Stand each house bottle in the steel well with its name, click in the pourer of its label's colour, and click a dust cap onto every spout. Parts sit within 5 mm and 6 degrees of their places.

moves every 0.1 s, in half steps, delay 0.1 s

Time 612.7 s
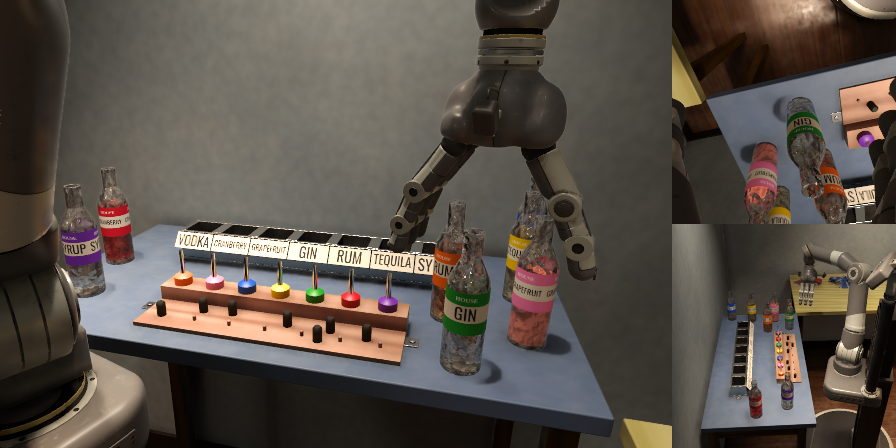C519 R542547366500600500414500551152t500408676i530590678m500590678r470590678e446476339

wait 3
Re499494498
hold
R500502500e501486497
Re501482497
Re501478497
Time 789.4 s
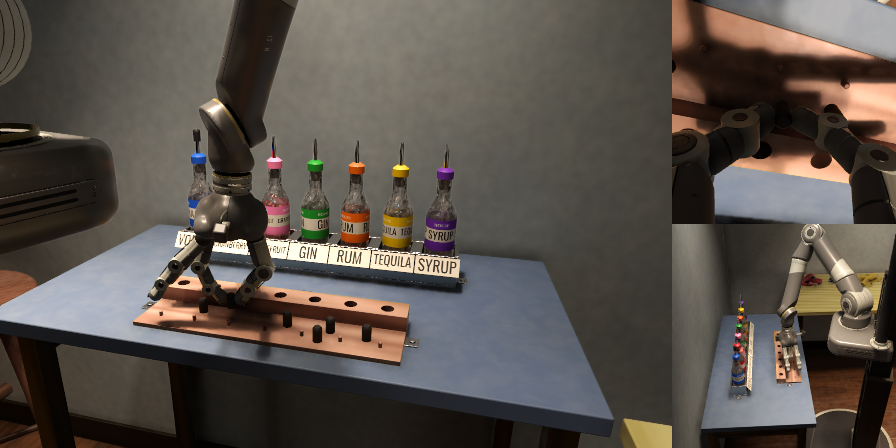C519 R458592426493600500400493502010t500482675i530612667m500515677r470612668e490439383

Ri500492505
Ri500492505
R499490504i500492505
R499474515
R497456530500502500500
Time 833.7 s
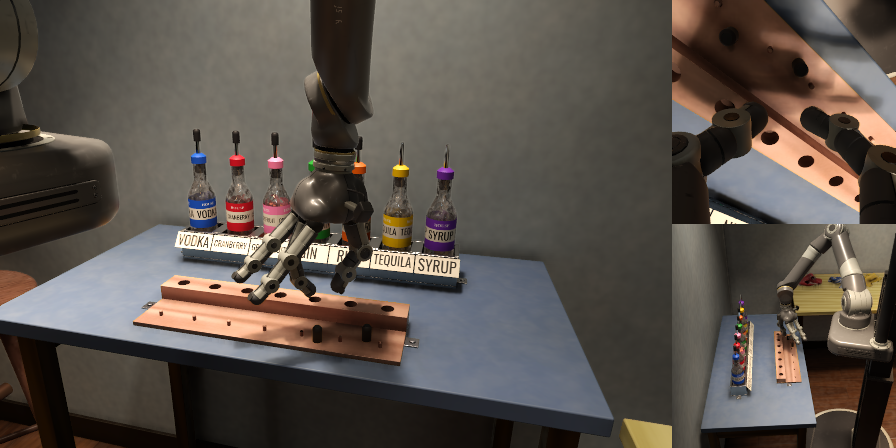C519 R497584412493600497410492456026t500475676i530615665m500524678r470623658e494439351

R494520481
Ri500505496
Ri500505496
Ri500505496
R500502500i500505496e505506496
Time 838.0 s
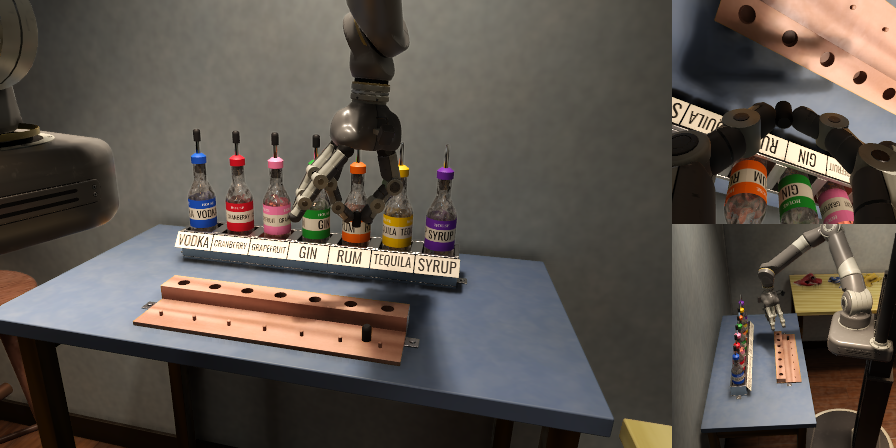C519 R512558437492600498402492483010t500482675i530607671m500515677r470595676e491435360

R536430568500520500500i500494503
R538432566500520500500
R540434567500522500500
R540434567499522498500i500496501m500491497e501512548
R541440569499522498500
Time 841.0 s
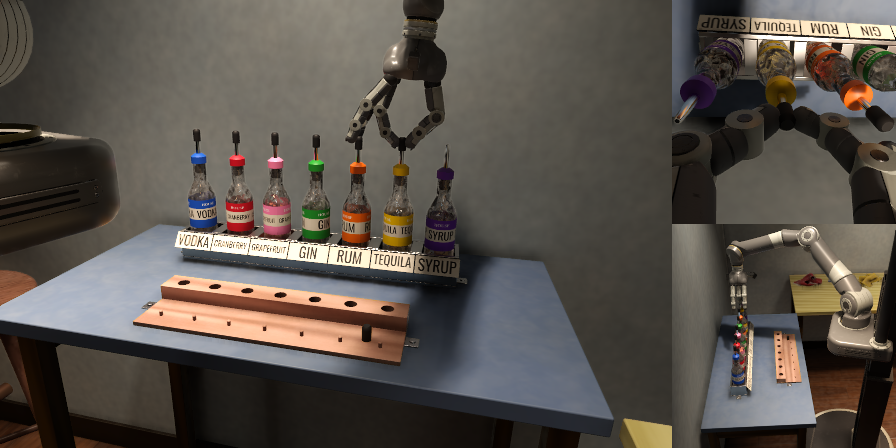C519 R534534473491600502403491524006t500486673i530595676m500515677r470594676e492444387

hold
hold
hold
hold
hold
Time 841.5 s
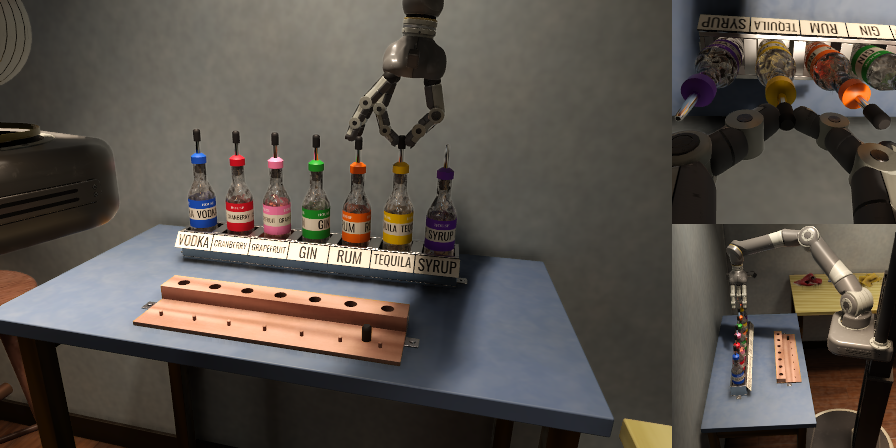C519 R534533473491600502403491524006t500486674i530595676m500515677r470594676e492443387

hold
hold
hold
R500504500t500516493m500472487
R500510500t500500499m500499500e508510498
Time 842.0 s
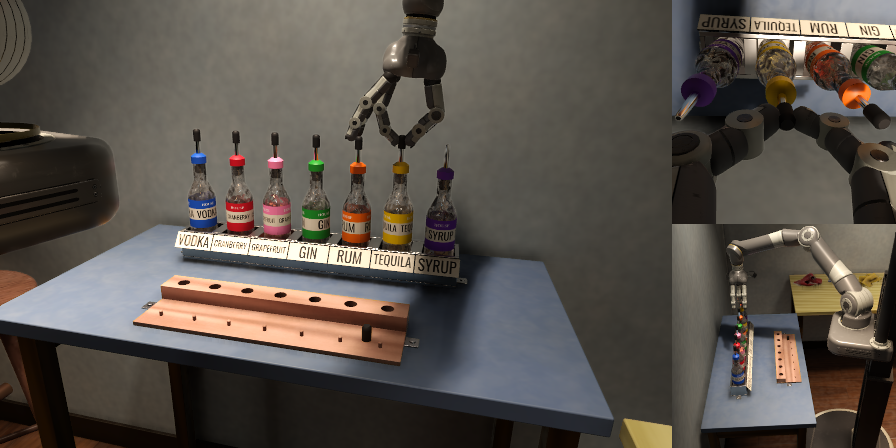C519 R534533473491600502403491524006t500486674i530595676m500515677r470594676e492443387

Rt500499500m500501500
Rt500498500m500502500
R499498498t500497499m500503499
R499496498t500494500i500509496m500505499r500509496
R499482498t500492501i500519490m500506500r500519490
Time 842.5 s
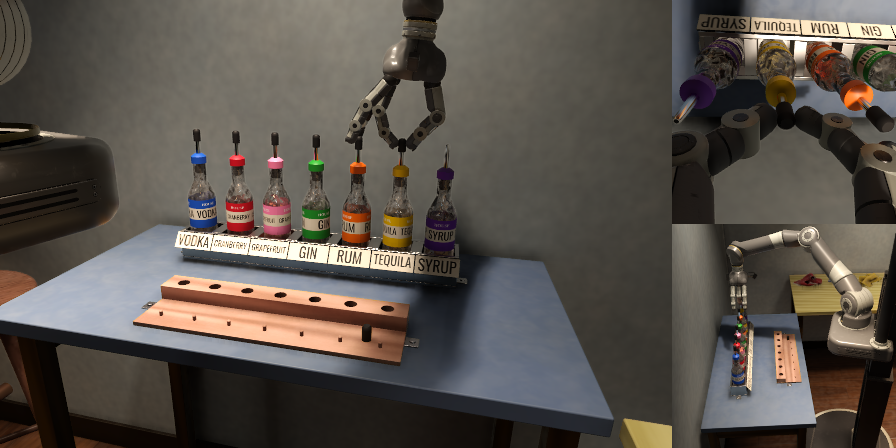C519 R534534473492600502403491524013t500482674i530595676m500519678r470594676e492445387

R497470490500498500500i500520489m500504501r500520489
R490472468i500516489r500518488
R484486442500496500500t500498501i500511491r500513490
R478516425500494500500i500505496
R477546421i500508493r500505495
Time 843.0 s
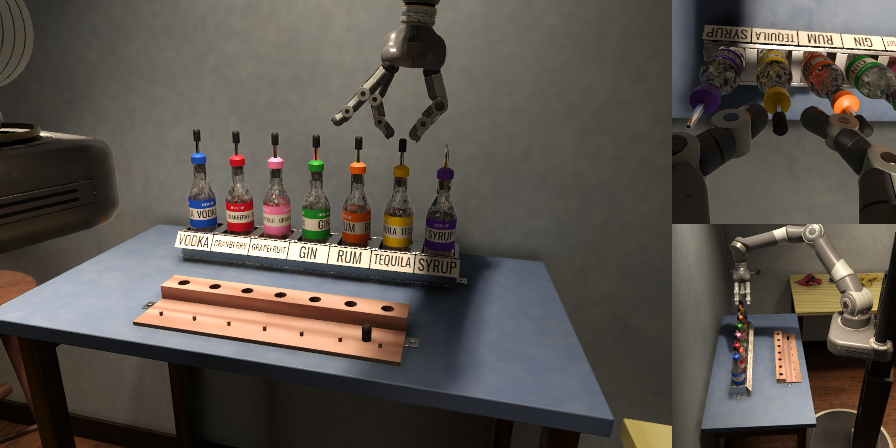C519 R532529466492600502403492522026t500475675i530616665m500524678r470619662e490438380

R478564425498496501500i500508493r500503497e506492439
R480570429498494501500i500505496
R478574431i500505496
R479574433500496500500i500504496
R479574435500496500500i500502498
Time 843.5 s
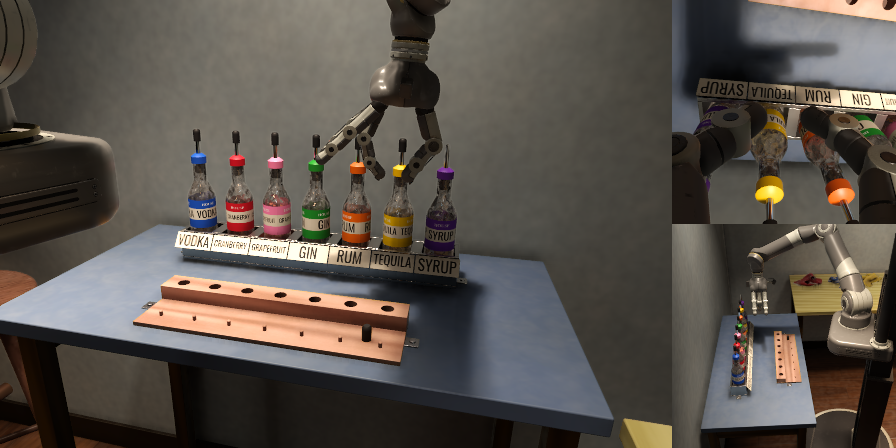C519 R526546445492600501402492518026t500474676i530623659m500524678r470624657e491435365

R479574433500496500500i500502498
R480574431500496500500i500504496
R481574433500494500500e511518463
R479574435e514522464
R479576433500496500500
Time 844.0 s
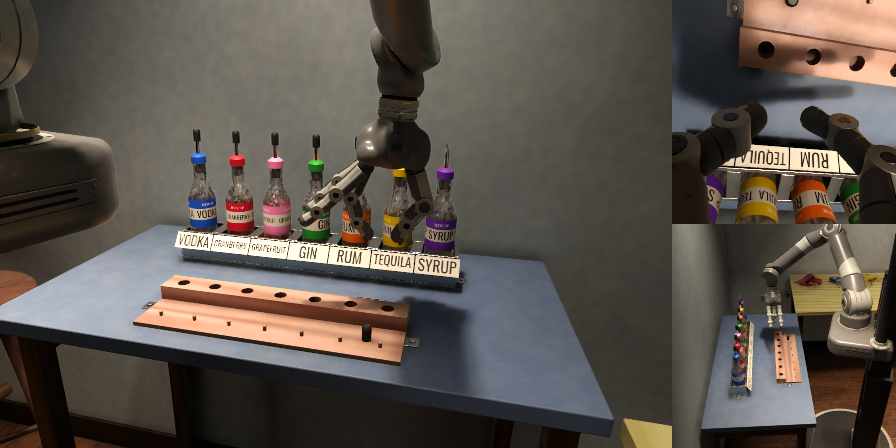C519 R520567427493600501401493513026t500474676i530622659m500524678r470624657e493438354

R481574435500494500500
R483570438
R484554450500498500500
R489538466500498500500
R495518483
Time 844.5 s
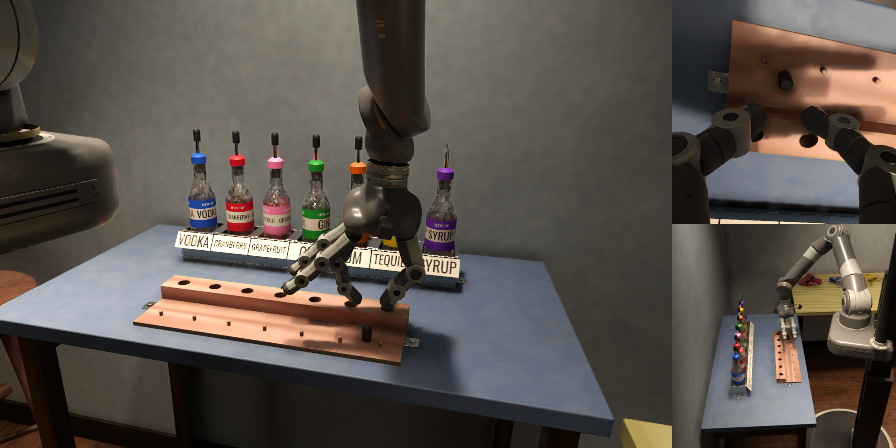C519 R515586410492600501401492510026t500474676i530622659m500524678r470624657e497444348

R498506494
hold
hold
R498518501
R496536501
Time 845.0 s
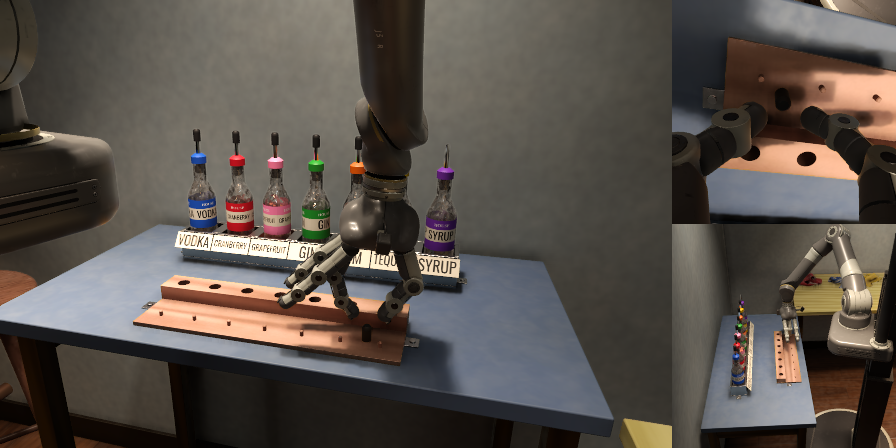C519 R514589407492600501401492509026t500474676i530622659m500524678r470624657e497445347

R498536501
R501524502
R498512501
hold
hold
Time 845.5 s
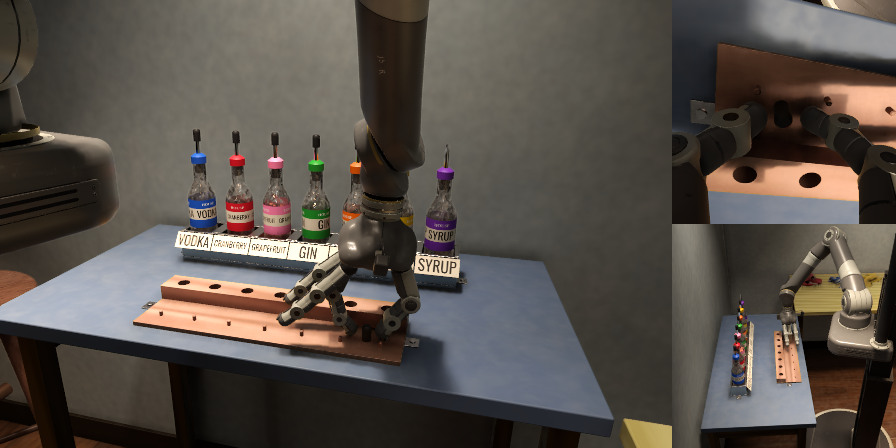C519 R514596407492600501401492509026t500474676i530622659m500524678r470624657e500449350

hold
Rt500504500i500503498m500495500
hold
Rt500504500m500494500
Rt500504500m500494500
Rt500504500m500494500
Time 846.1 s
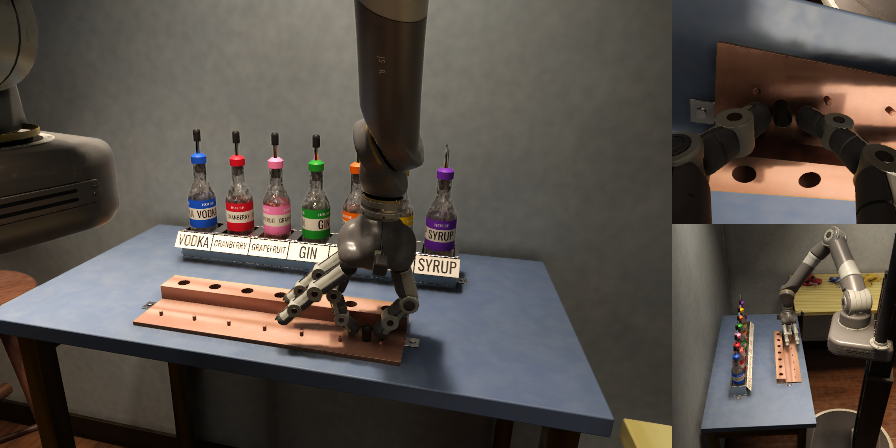C519 R514596408492600501401492509018t500477676i530624657m500519678r470624657e500449350

Rt500504501m500495500
Rt500499500m500499499
Rt500502499i500499501m500495498r500499501
Rt500505498i500494506m500490496r500494505
Rt500508497i500493506m500488495r500493506
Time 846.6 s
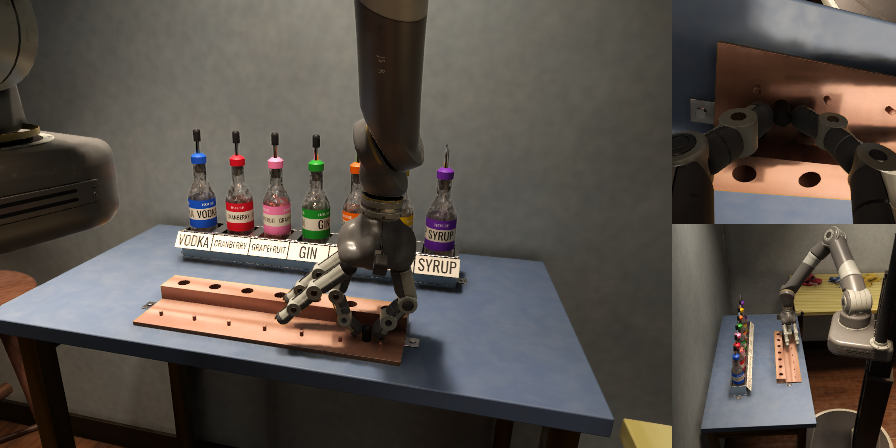C519 R514596408492600501401492509012t500479676i530624657m500515678r470624657e500449350

R500492500i500492506r500492506
R500478500t500508497i500492506m500489496r500492506
R500476500i500492506r500492506
R499488498i500492505r500492505
Ri500492505r500492505
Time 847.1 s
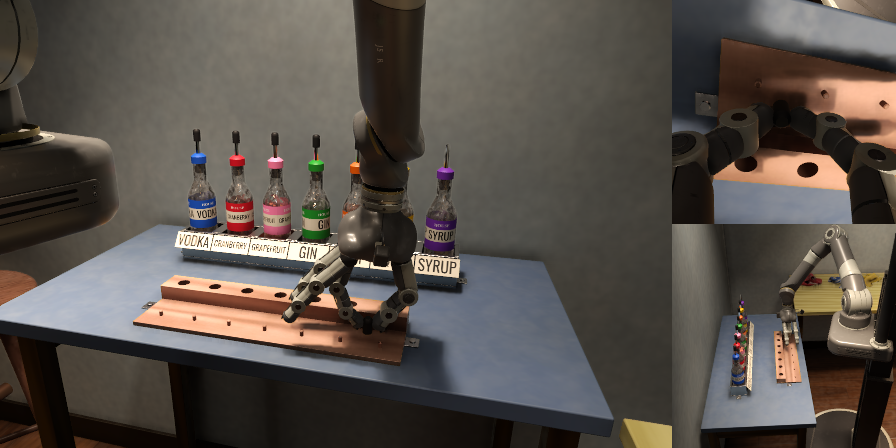C519 R514593408493600501401493509010t500480675i530614666m500514678r470613666e498447349

Ri500492505r500492505
Ri500492505r500492505
R504492505i500492505r500492505e499500496
R509476514i500494503r500492504e497494497
R520458529500502500500e492486502
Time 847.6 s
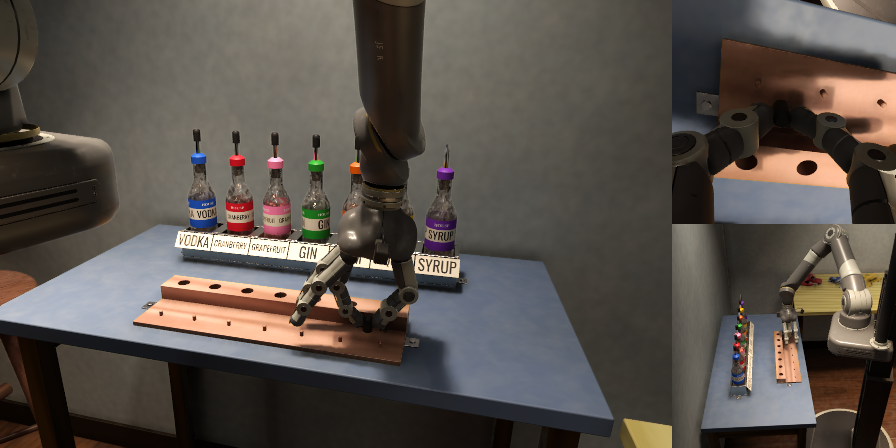C519 R514592408492600501401492509010t500481675i530601674m500514678r470601673e498446348

R531442545500504500500e491484511
R535432556500504500500i500497501r500497501e491484518
R540428559500504500500e492484521
R540428559500504500500e493488525
R540430559500504500500e496490528
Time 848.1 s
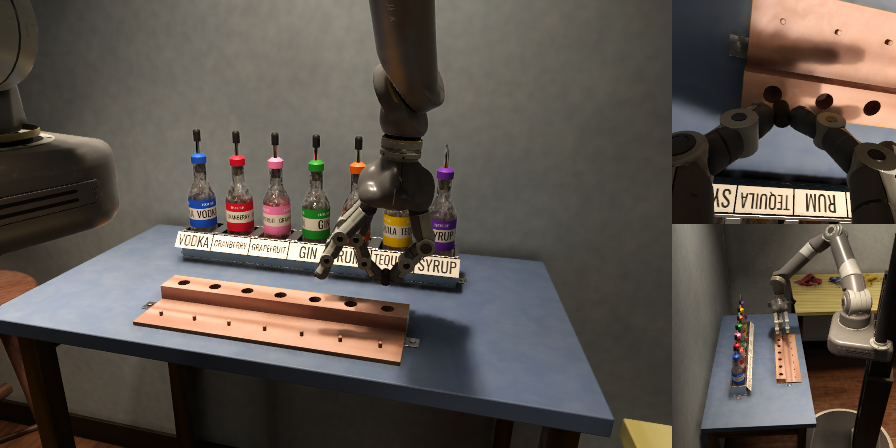C519 R523576420493600501401493512010t500481675i530596676m500514678r470595676e496442352

R540430559500504500500e497492530
R540430559500504500500e496494535
R538428559500504500500e497496537
R538428561500504500500
R540430561500504500500
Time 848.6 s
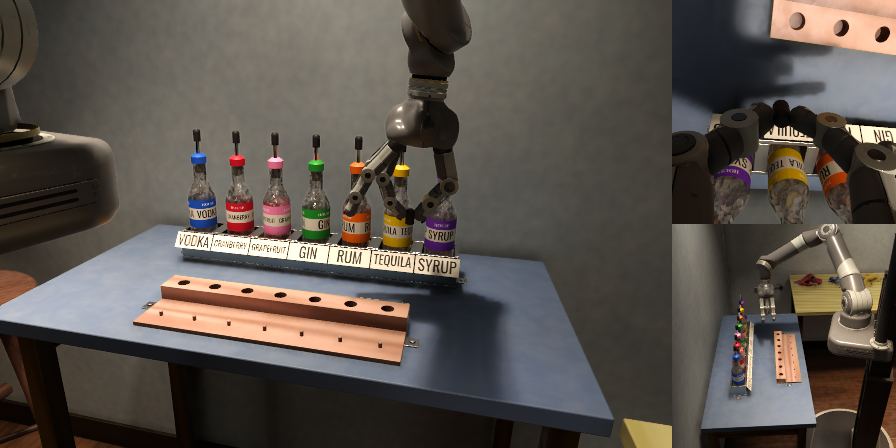C519 R533556437492600501402492516010t500481675i530595676m500514678r470594676e495440360

R540432561500504500500
R538432561499504498500
R538432561499504498500
R541436564500506500500
R544444566500506500500
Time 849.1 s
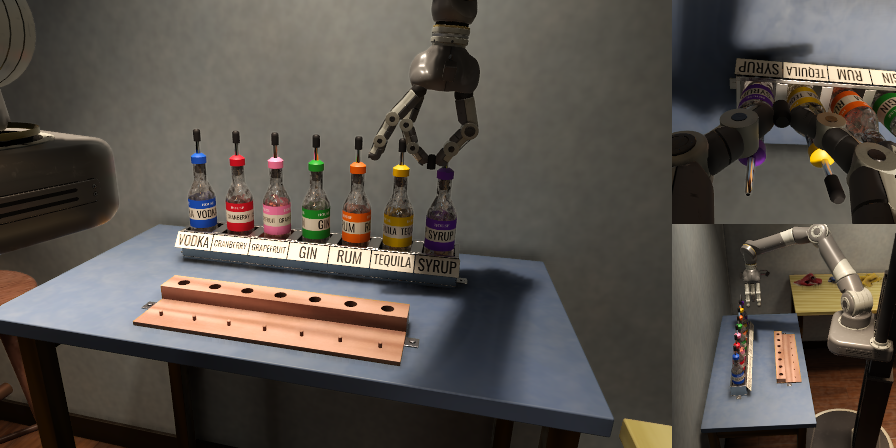C519 R544536454492600501402492520010t500481675i530595676m500514678r470594676e494442375

R540460561
R532482549499502498500
R520496531
R510500512501502497500
hold
